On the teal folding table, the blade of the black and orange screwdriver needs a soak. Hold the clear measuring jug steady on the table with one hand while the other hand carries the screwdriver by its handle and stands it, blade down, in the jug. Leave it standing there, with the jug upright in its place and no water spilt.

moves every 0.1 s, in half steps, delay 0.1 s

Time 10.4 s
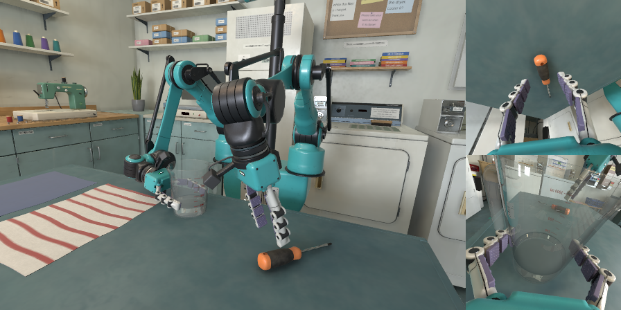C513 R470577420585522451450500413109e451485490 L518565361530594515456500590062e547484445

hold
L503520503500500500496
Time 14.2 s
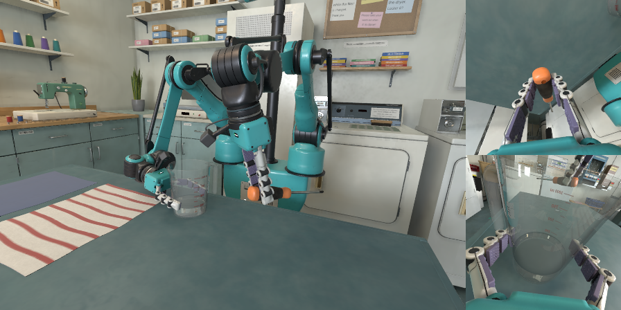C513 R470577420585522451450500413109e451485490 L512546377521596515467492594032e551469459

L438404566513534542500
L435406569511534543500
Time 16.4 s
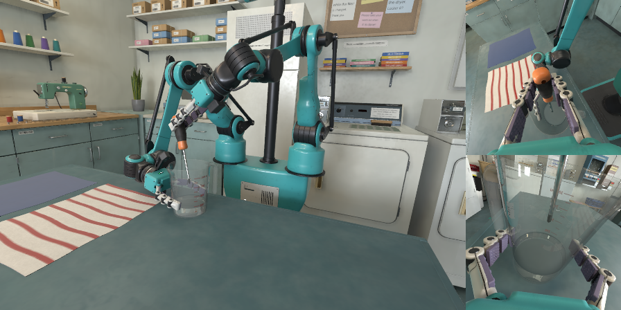C513 R470577420585522451450500413109e451485490 L460525429434564540556505583032e563453486

L503574501
L503558501
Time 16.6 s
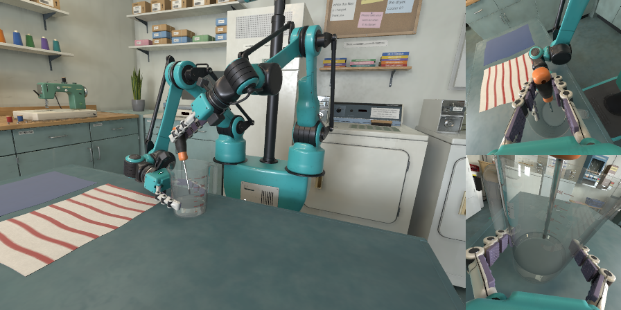C513 R470577420585522451450500413109e451485490 L460535429434564540556505583032e560455482

L503546501
L503534501
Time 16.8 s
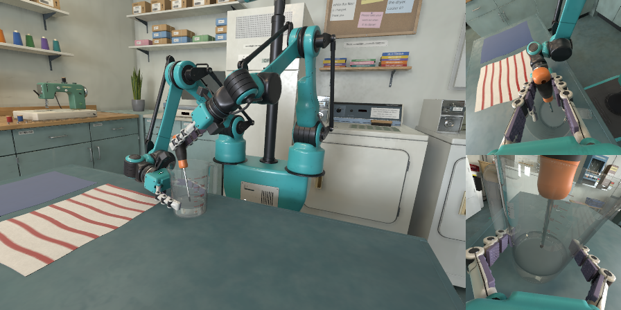C513 R470577420585522451450500413109e451485490 L460539429434564540556505583032e559455481

L503526501
L503514501
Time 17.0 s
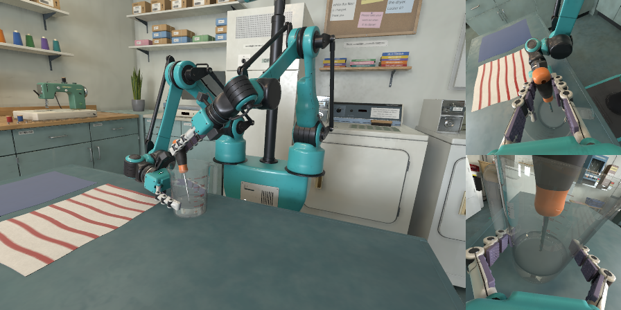C513 R470577420585522451450500413109e451485490 L460542429435564540556505583032e558456480

L503506501
hold
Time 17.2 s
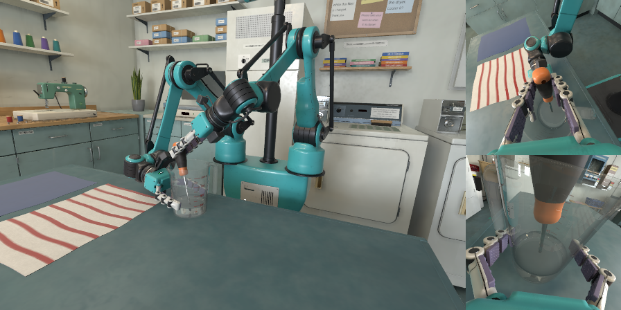C513 R470577420585522451450500413109e451485490 L461543429435564540556505583032e558456479

hold
hold
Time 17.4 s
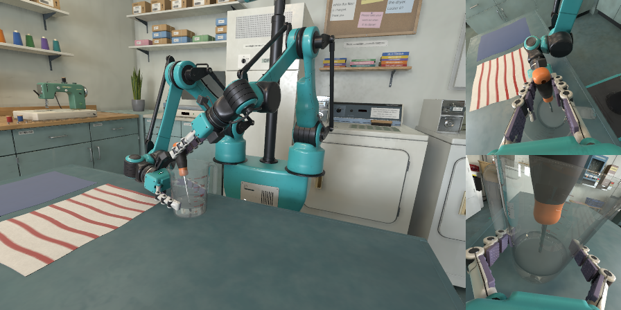C513 R470577420585522451450500413109e451485490 L461543429435564540556505583032e558457479

L501498502500500500528
hold
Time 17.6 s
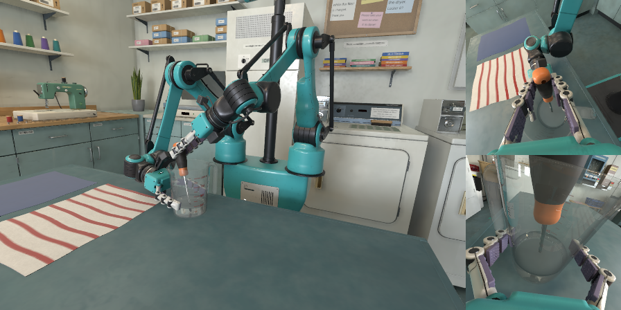C513 R470577420585522451450500413109e451485490 L461543429435564540556505583032e558457479

hold
L503496501
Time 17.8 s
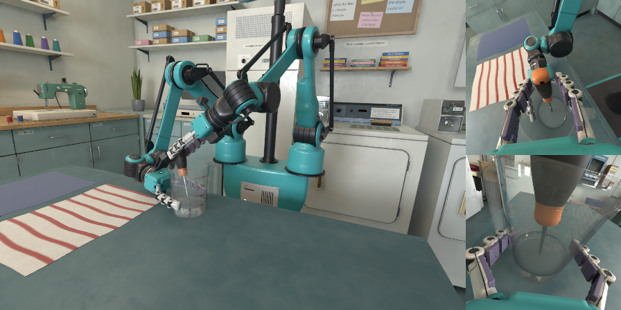C513 R470577420585522451450500413109e451485490 L460544429435564540556505583060e558457479

hold
hold
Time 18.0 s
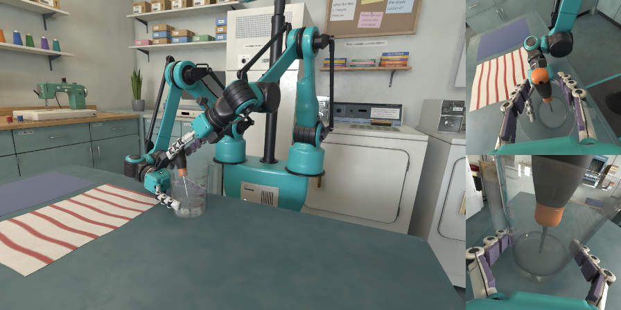C513 R470577420585522451450500413109e451485490 L461544429435564540556505583060e558457479

L508492499
L517482493
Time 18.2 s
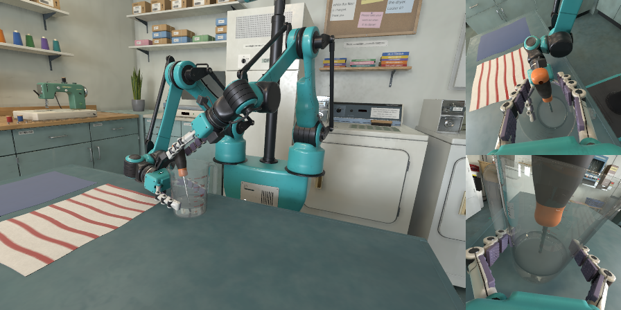C513 R470577420585522451450500413109e451485490 L461544429435564540556505583060e558457479

R503498501500500500510 L530468483
L545454473
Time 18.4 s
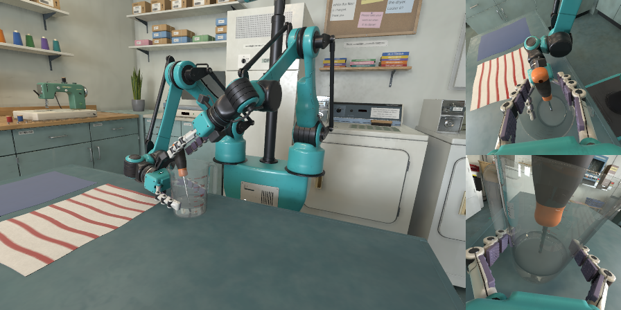C513 R470577420585522451450500413109e451485490 L462542428435564540556505583060e558456479

L559442465
L568432461
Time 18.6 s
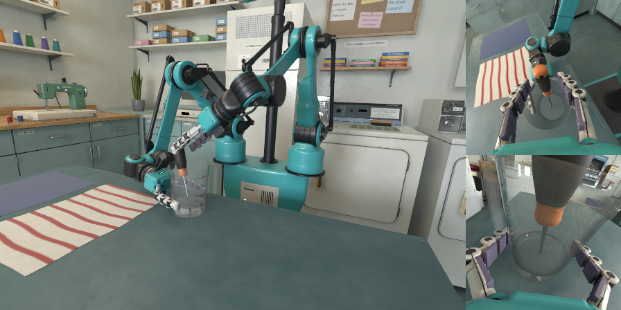C513 R470577420585522451450500413116e451485490 L466538426435564540556505583060e560456480

L574426459
L575424456
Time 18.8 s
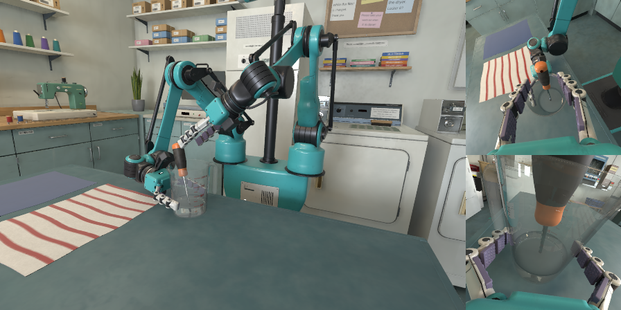C513 R470577420585522451450501413116e451485490 L472532422435564540556505583060e563455482

R493496505 L570430459
R483496511 L563438464
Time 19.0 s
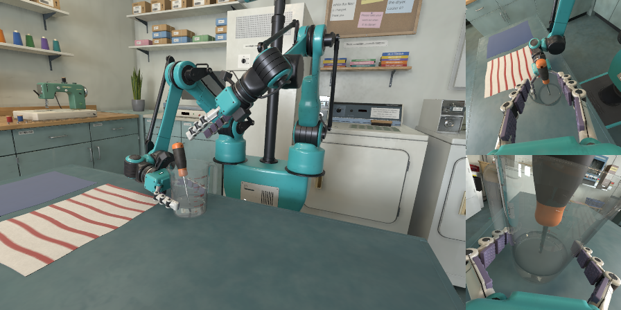C513 R470577420585522451450501413116e451485490 L478526418435564540556505583060e566454483

R460490525 L551450473
R438480538 L537460480
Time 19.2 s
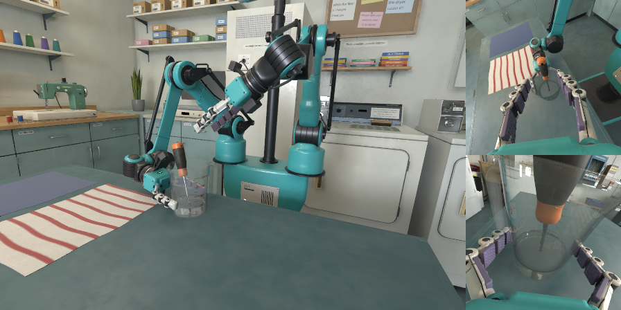C513 R468577421585522451450501413116e449485491 L485520414435564540556505583060e568453484

R418462548 L523474488
R411444551
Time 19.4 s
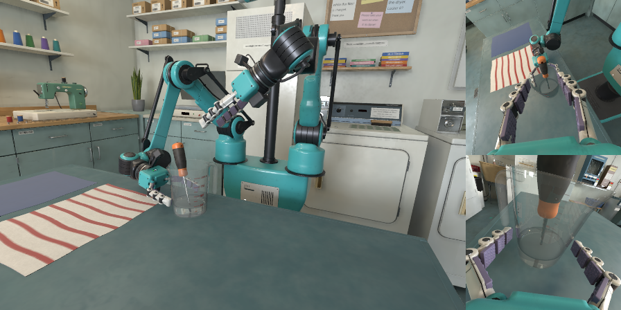C513 R463575424585522451450501413116e448485493 L487518413435564540556505583060e568453484

R415426550500504500500 L506494500
R424412546500508500500
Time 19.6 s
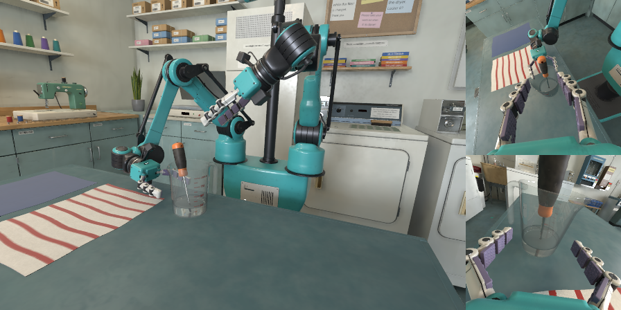C513 R455570428584522451450500413116e446482498 L487517413435564540556505583060e569453484

R438412538500514500500 L503496501
R456426529498516501500
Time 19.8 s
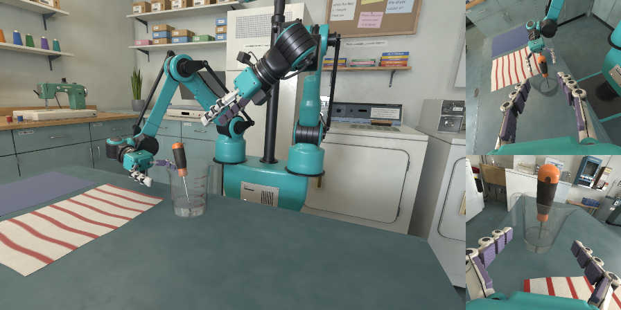C513 R448563432583522449448501415116e446478503 L487517413435564540556505583060e569453484

R473448518498514501500
R486470508
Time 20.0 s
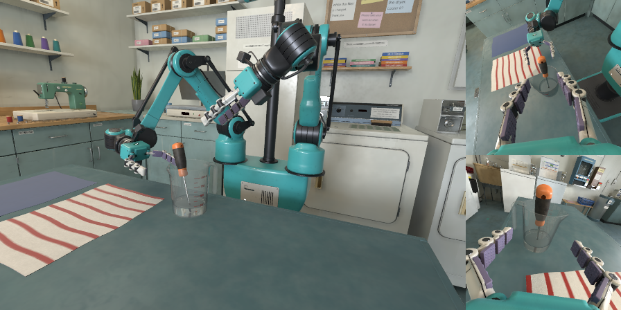C513 R444557435580523445443500418116e448473509 L487517413435564540556505583060e569453484

hold
hold
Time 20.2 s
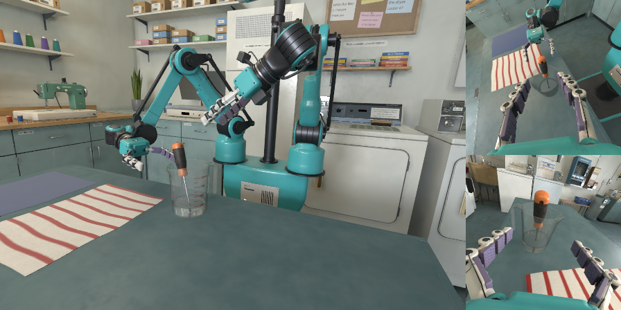C513 R443555435579523443442500419116e449471511 L487517413435564540556505583060e569453484

hold
hold
hold
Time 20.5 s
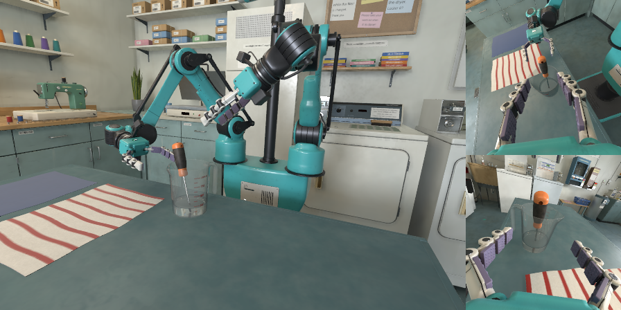C513 R443555435579522443442500419116e449471511 L487517413435564540556505583060e569453484

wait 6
R503498501500502500500
hold
hold
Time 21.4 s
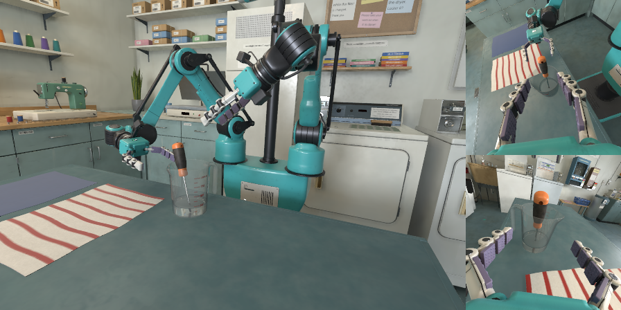C513 R443555435579522443441500419116e449471511 L487517413435564540556505583060e569453484

hold
hold
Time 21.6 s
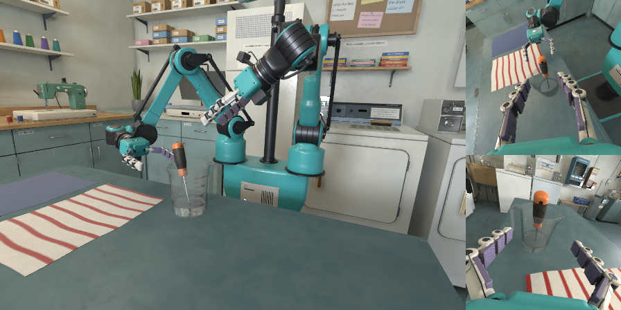C513 R443555435579522442441500419116e449471511 L487517413435564540556505583060e569453484

done
